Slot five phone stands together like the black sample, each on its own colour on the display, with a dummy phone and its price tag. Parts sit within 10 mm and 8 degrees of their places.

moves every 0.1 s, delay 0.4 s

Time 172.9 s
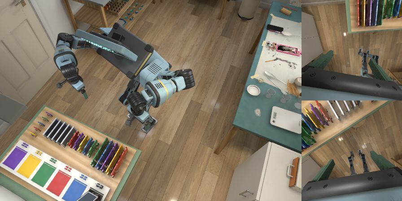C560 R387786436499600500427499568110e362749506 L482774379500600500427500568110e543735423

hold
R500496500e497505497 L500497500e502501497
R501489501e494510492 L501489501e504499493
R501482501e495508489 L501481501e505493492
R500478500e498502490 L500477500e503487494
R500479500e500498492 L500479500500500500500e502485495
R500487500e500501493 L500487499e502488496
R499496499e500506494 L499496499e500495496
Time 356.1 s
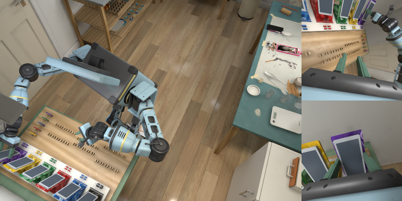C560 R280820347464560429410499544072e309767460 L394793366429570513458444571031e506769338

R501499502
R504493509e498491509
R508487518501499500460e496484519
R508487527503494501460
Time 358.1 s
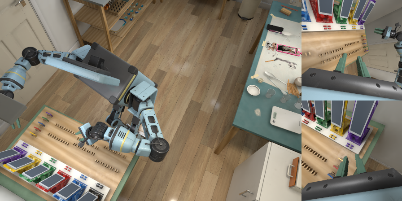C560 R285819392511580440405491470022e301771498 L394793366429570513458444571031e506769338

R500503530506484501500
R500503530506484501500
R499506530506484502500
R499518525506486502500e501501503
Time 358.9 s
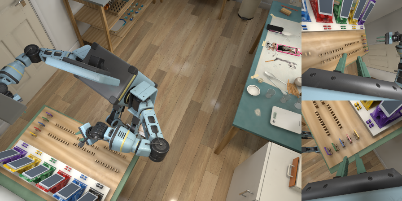C560 R285823419531589468432497427022e301773505 L394793366429570513458444571031e506769338

R500503500
hold
hold
B500500501
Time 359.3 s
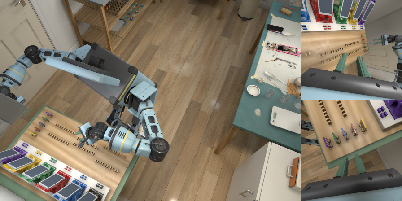C560 R285833423533591474438500421022e301775506 L394793366429570513458444571031e506769338

B500500511
B500500528
B500500544
B500500553
B500500553
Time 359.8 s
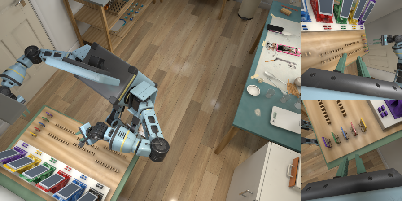C560 R285833422533591474438500421022e301775505 L395793366429570513458444571031e507769338

R500500500 B500500544
B500500527
hold
hold
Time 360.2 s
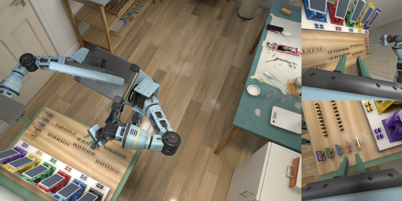C560 R293833401537591479450500414022e298775488 L409793360428570503448444564031e521769346

hold
hold
hold
R500510500
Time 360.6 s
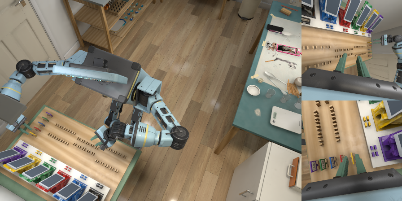C560 R298833391538591481456500410022e297775475 L417793358428569498444444561031e532769354

R499519501
R499524501500500501500
R499524501499501501500
R500518501
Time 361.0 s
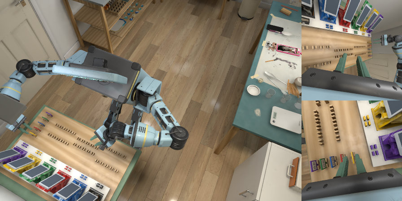C560 R298834391538591481456500410022e297775475 L417793358428570498444444561031e532769354

R500511501
hold
hold
R500500500500500500478
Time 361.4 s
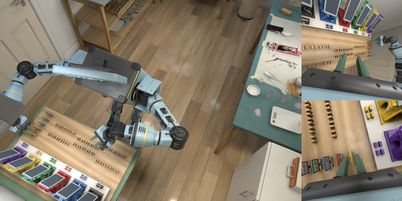C560 R298844392537591480455499411022e296779475 L417793358428570498444444561031e532769354

R500500500
hold
hold
R500498500
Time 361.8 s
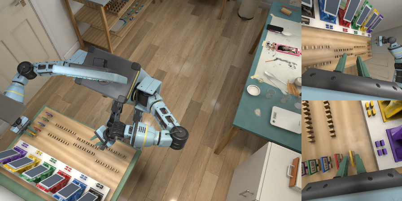C560 R298846392537591480455499411022e296780475 L417793358428570498444444561031e532769354

R500487500
R500473500e500488501
R501459499
R504453496499500501500
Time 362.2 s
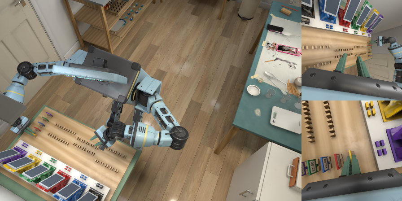C560 R298846392537591480455499411004e296780475 L417793358428570498444444561031e532769354

R513464483496499502500
R523479468493499503500
R529493458490500505500e503494482
R531502456489500505500e503496479
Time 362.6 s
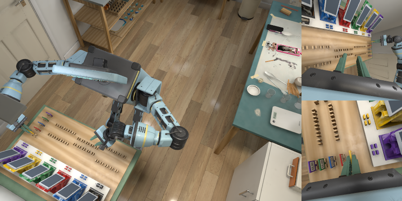C560 R298832391537591480455498411003e297776476 L417793358428570498444444561031e532769354

R531506456489500505500e504499477
R528511458488500505500e505500477
R519520468490500505500
R509525479492500504500
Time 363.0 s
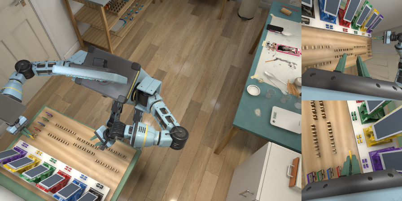C560 R308824377531590470456485411003e297772471 L417793358428570498444444561031e532769354

R502520490495500502500
R499510497
hold
R500501500
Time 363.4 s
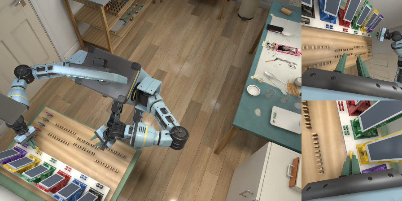C560 R318830361525587457458469415003e299772462 L417793358428570498444444561031e532769354

hold
hold
hold
R500501500
R499503500
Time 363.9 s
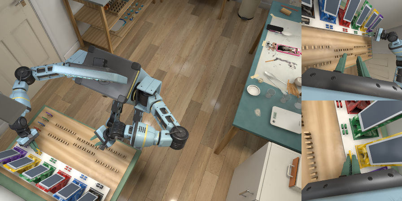C560 R318834359524585454459466416003e299775460 L417793358428570498444444561031e532769354

R499505501
R499505501
R499505500500499501500
R499505500
R500504500
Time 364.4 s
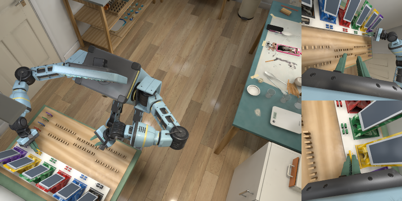C560 R318835359524585454458466416003e299775460 L417793358428570498444444561031e532769354

R500504500
R500503501
R500502502
R500502501503500499500
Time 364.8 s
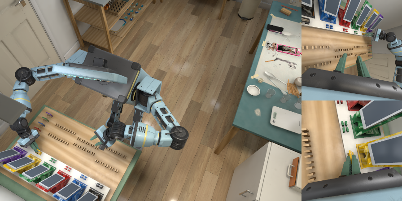C560 R318838359524586454459466415003e299776460 L417793358428570498444444561031e532769354

R500502500508500496500
R500501499511500494500
R500501498512500494500
R500502498512500495500e509497478
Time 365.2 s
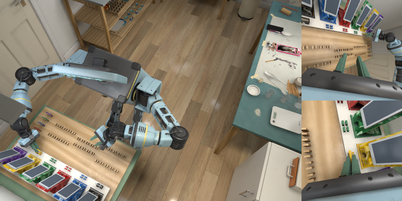C560 R318838360524586454459466415004e299777461 L417793358428570498444444561031e532769354

R500502498511500495500
R500502498509500496500
R500503499507500496500
R500502499505501497500
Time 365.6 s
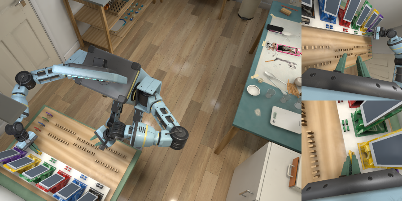C560 R317839359531590469457484411004e301777453 L417793358428570498444444561031e532769354

hold
hold
hold
R499500500500500500518
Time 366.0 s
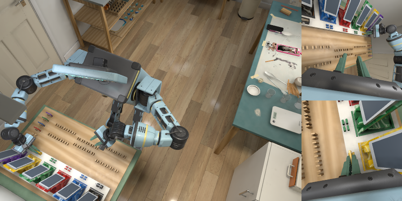C560 R317840359537591481457499410003e305778445 L417793358428570498444444561031e532768354

hold
R500500500
hold
R500494501
R501483502
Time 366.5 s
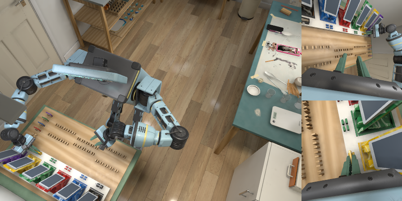C560 R317840359538591482456500410004e305778444 L417793358428570498444444561031e532768354

R499474510
R495472522
R489477533e487487534
R485487540e487491540
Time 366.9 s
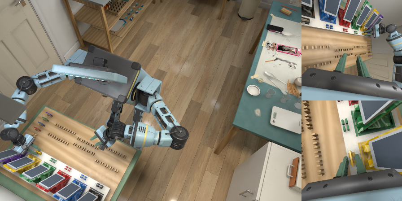C560 R317839359538591482456500410021e305778444 L417793358428570498444444561031e532768354

R483493543500500500500
R482493544
R483496545
R483496544
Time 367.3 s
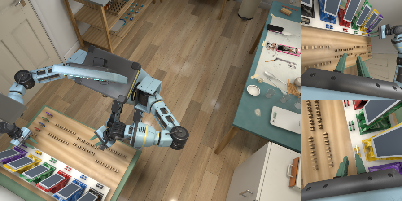C560 R315828367537591481456500410021e302772454 L417793358428569498444444561031e532769354

R485506539
R488520530
R492525519
R497521508e499503507
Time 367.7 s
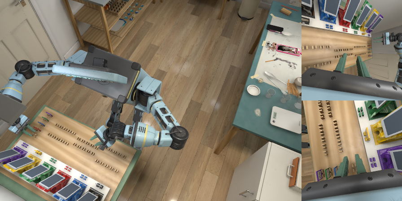C560 R307826387537591481456499410021e297773473 L417793358428570498444444561031e532769354

R499512502
R500504500
hold
hold
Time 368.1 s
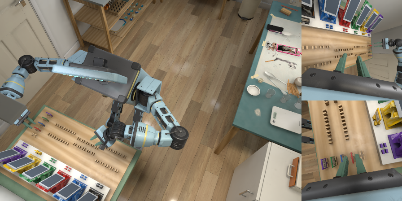C560 R302832400537591481456499410021e296777486 L417793358428570498444444561031e532769354

hold
hold
R500509500
R501518500499500500500
R501522500
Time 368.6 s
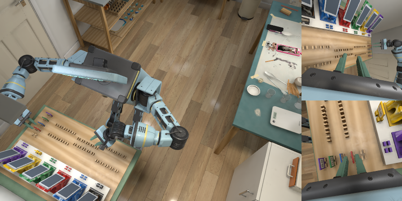C560 R302835401537591481456500410021e296777486 L417793358428570498444444561031e532769354

R501521499
R500515499
R500508500499500500500
R500503500
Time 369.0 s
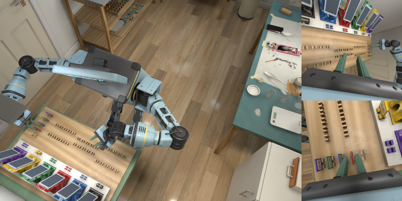C560 R302840401537591481456499410021e296778486 L417793358428570498444444561031e532769354

hold
hold
R500500500500500500478
hold
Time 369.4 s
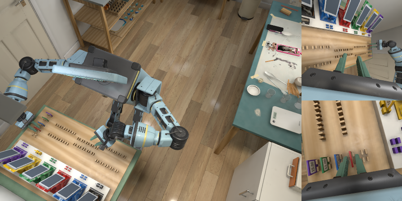C560 R303846401537590480456498410021e296780486 L417793358428570498444444561031e532769354

hold
hold
R500493500
R500481500
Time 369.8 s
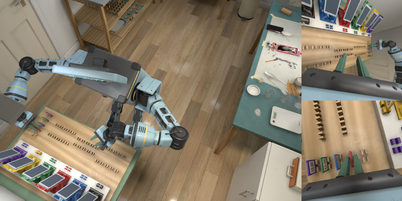C560 R303846401537590480456498410006e296780486 L417793358428570498444444561031e532769354

R501468499
R501457500e500487502
R508457493e502486496
R520469481498499501500e501487487
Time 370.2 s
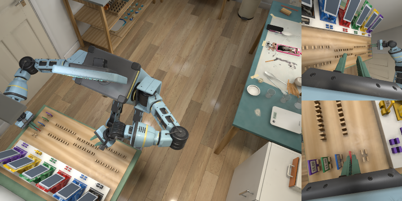C560 R303843401537590480456498410004e296780486 L416793358428570498444444561031e532769354

R531484471497499501500
R536493466496500502500
R537500465496500502500
R537501464496500502500e504492469
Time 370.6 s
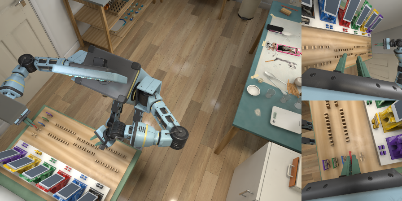C560 R305827398537591479456497410003e297775486 L417793358428570498444444561031e532769354

R538502464496501502500e505492469
R538501465496501502500e507492467
R537501465495500502500e509492466
R537502465495500502500
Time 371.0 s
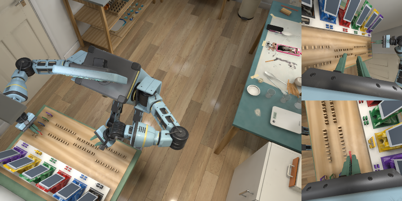C560 R321824383535590475457491410003e297772476 L417793358428570498444444561031e532769354

R538501465496500502500
R537501464496500502500
R537501465496500502500e518494464
R538501465495500502500e521492464
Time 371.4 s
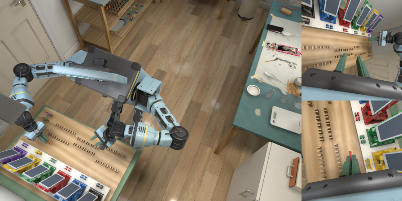C560 R337825368531590469457484411003e300768461 L417793358428570498444444561031e532769354

R538501464495500503500e524495463
R537503464495500503500e526497464
R531512469495500502500e523504469
R521522474494500502500e518508476
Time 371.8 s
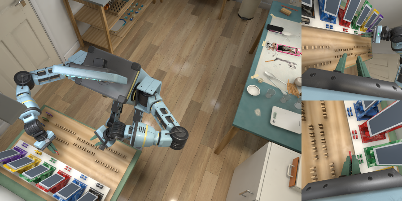C560 R354825352529589464457478412003e307767444 L416793358428570498444444561031e532769354

R510528483495500502500
R502519491497500502500
R499510498498500501500
R500503500
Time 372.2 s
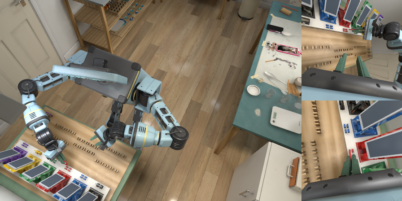C560 R369829337526587457459470414003e318766429 L417793358428570498444444561031e532769354

hold
hold
hold
hold
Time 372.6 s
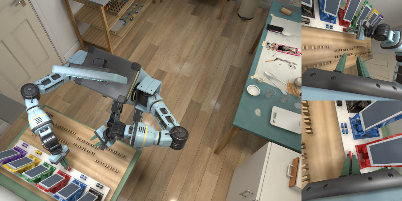C560 R370836334524585453459465416003e321769424 L416793358428570498444444561031e532769354

R499501501
R498503501
R498504501501500500500
R498504501
R499503501
R499504501
R500503501
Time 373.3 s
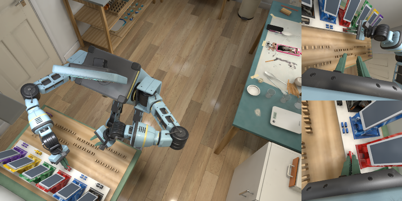C560 R370837334524585453459465415003e321770424 L417793358428570498444444561031e532769354

R501502501
R501502501504500498500
R500502500509500496500
R500502499511500495500
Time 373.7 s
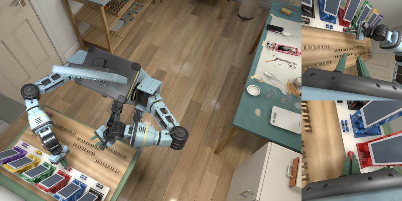C560 R369838334524585454459466415004e320771425 L417793358428570498444444561031e532769354

R500502499512500494500
R500502499512500494500
R500502499511500495500
R500503499509500495500
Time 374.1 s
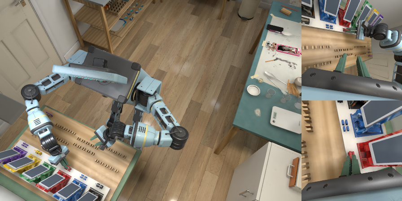C560 R369838334527587459458472413003e321772424 L417793358428570498444444561031e532769354

R500504499507500496500
R500503500505500498500e507501495
hold
hold
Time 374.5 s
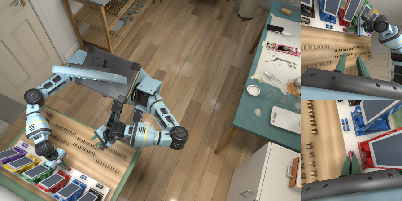C560 R369839334534591475457492410004e325777419 L416793358428570498444444561031e532769354

hold
R500500500500500500518
hold
hold
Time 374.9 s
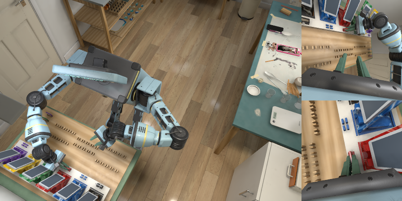C560 R369840333538591482456500410003e328778417 L416793358428570498444444561031e532769354

R500500500
R500493501
R500480503
R495472510
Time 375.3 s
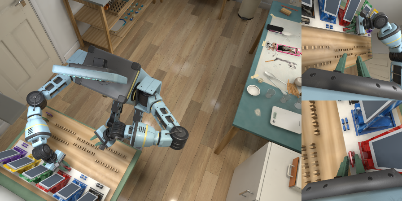C560 R369840333538591482457500410021e328778417 L417793358428570498444444561031e532769354

R485474523
R474482533e470484532
R468490538
R467496540
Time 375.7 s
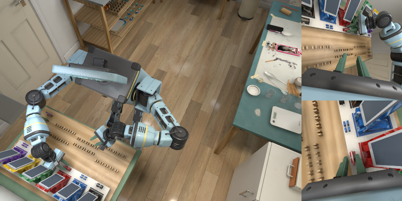C560 R369835334538591482456500410021e327776417 L417793358428570498444444561031e532769354

R467498540
R466497540e474498543
R466497540500500500500e478498544
R467498541e481501545
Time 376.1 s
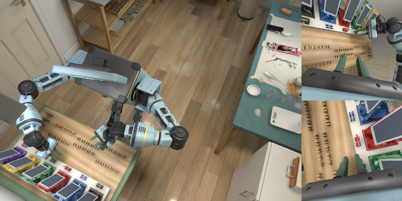C560 R357828349537591481456500410021e315770430 L416793358428569498444444561031e532769354

R467498540e484503545
R466498540e487503545
R466497540500500499500
R466496540
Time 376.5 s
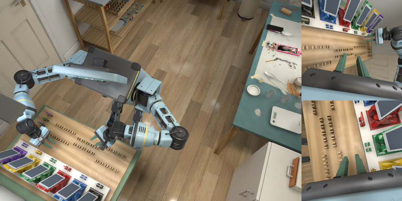C560 R343827367537591481456499410021e304770449 L417793358428569498444444561031e532769354

R467498540
R467498540
R466498541
R470506537
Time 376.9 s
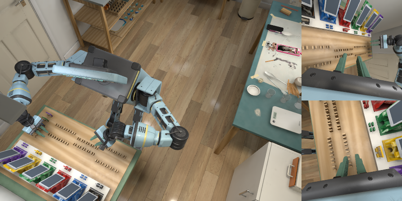C560 R328826385538590480456499410021e298772470 L417793358428569498444444561031e532769354

R475520530500500500500
R483526519
R492522508e500503507
R498514502e500499501
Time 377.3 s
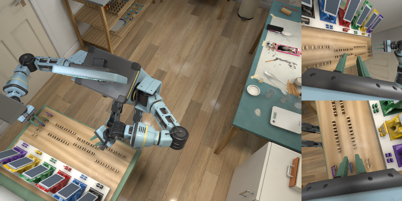C560 R313825403538590480456499410021e297776489 L417793358428569498444444561031e532769354

R500506500
hold
hold
hold
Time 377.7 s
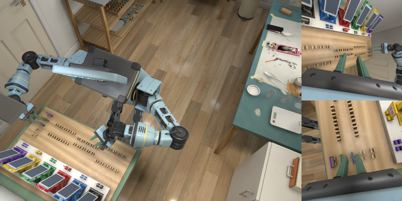C560 R307834410538590480456499410021e297780497 L416793358428570498444444561031e532769354

hold
R501508500
R500517500500500501500
R500521500
R500521500501500501500
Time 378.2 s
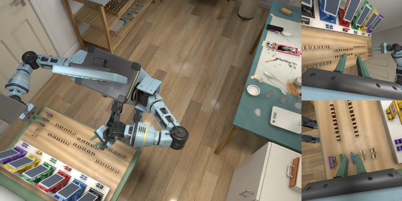C560 R307835410538590480456499410021e297780497 L417793358428570498444444561031e532769354

R500516500
R500509500
hold
hold
